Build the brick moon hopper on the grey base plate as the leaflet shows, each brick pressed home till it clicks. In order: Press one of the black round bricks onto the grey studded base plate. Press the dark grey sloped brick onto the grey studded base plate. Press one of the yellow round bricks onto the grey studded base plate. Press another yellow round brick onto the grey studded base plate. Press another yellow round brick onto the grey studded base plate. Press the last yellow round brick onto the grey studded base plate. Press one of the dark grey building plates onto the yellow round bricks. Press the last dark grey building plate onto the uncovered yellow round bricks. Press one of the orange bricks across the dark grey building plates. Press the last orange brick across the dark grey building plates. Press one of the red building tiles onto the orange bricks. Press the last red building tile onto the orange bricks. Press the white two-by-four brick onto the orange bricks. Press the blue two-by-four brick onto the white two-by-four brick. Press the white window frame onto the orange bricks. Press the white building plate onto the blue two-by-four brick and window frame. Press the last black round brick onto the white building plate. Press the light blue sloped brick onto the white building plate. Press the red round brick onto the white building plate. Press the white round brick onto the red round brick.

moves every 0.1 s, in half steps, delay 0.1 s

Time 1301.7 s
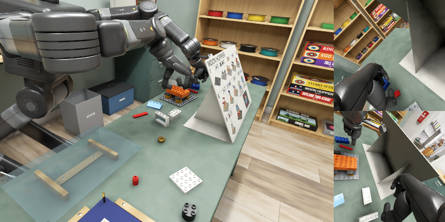C529 R515570413501600499598500518024t517519606i516574608m506543574r490540566l478539559e458520333 L551591490500600500429500429014t518474607i517433608m507456574r490459566l478461559e475514520

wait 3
L496494497t500495500i501505500
L496484497500502500500
L494464499500510500500i501505500
L492450500500520500500t500498500i500505500
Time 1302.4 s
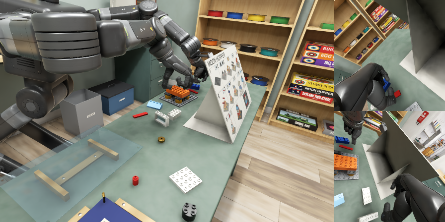C529 R515570413501600499598500518024t517519606i516574608m506543574r490540566l478539559e458520333 L551589490500600500429500430008t518469607i518437608m507456574r490459566l478461559e475514520

L489454502500536500500i500505500
L487470504500550500500t500498500i500505500e475486552
L485486505500562500500t500497500i501505500e474496558
L485494505500566500500t500496500i501505500e472506562
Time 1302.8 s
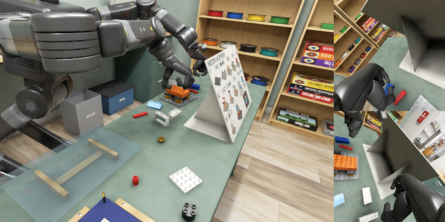C529 R515570413501600499598500518024t517519606i516574608m506543574r490540566l478539559e458520333 L549581491500600500412500452003t518467607i518442608m507456574r490459566l478461559e471509528

L485500505500568500500i501505500e472516560
L483500503500568500500t500497499i500504499e473522556
L483500503498566500500t500497499e474520548
L483502505498566500500t500497500
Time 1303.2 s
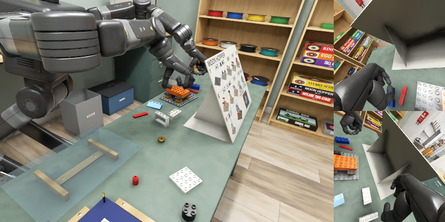C529 R515570413501600499598499518024t517519606i516574608m506543574r490540566l478539559e457520333 L547581492500600500400500498000t518463606i519448608m507456574r490459566l478461559e464509540

L485500505500564500500t500496500i500501500
L485504505500562500500t500496500
L487514502500548500500t500500499
L490528500500532498500t500498498i500503498m500500499r500500499l501500499
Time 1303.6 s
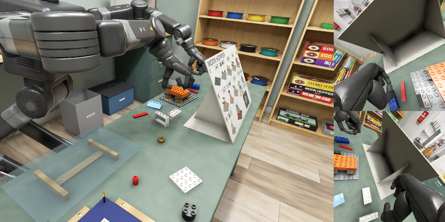C529 R515570413501600499598500518024t517519606i516574608m506543574r490540566l478539559e457520333 L544581494500600500408500540000t517460607i519448608m507456574r490459566l478461559e460513548

L490548498500518500500i501503498m500500497r500500497l501499498
L492560498500508500500t501496499i501504498l501500497
L494550499t500498499i500503499m500500497r500500497l500500497
L496530497i500502499m500500497r500500497l500499498e510518492
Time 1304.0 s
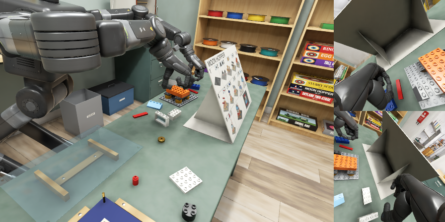C529 R515570413501600499598500518024t517519606i516574608m506543574r490540566l478539559e457520333 L544591494500600500413500550000t518460606i520449608m507456571r490460564l479461557e460519549

L496512497r500499498
hold
Lr500499499
L495500497r500500499
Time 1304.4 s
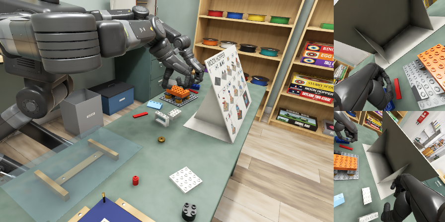C529 R515570413501600499598499518024t517519606i516574608m506543574r490540566l478539559e457520333 L544593494500600500413500550000t517461606i519449608m507456569r490459561l479460555e461520549

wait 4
Li500501499
hold
hold
L496514497
L496528497
L496540497
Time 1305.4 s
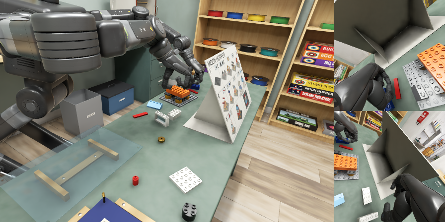C529 R515570413501600499598499518024t517519606i516574608m506543574r490540566l478539559e457520333 L544595494500600500413500550000t517460606i519449607m507456569r490459561l479460555e461521549

L495542497
L495538497
L495530497
L495522497
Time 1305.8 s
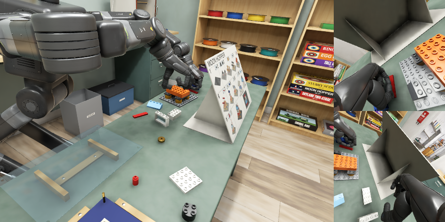C529 R515570413501600499598500518024t517519606i516574608m506543574r490540566l478539559e458520333 L544602494500600500413500550000t517460606i519449607m507456569r490459561l479460555e462525548

L497518495t500499499
L501512494
L508510489t500497499i500502500
L523510484t501496499m500500498r500499499l500500499
